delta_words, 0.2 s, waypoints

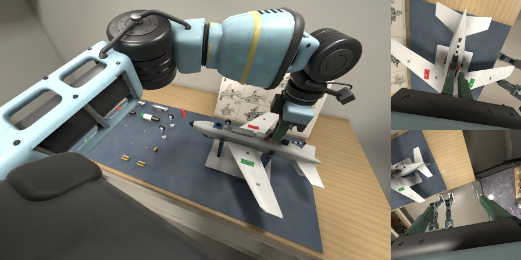R 410 128 37, 0 100 0, 88 0 -48, 110. L 225 305 274, 0 100 0, -36 0 -93, 11. Base. Head 29 46. Camera 492, 0 72 69, 100 0 0

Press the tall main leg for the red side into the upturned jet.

R right 0 tipaway 0 L left 13 up 17 away 5 tipright 1 B500500500 E500499
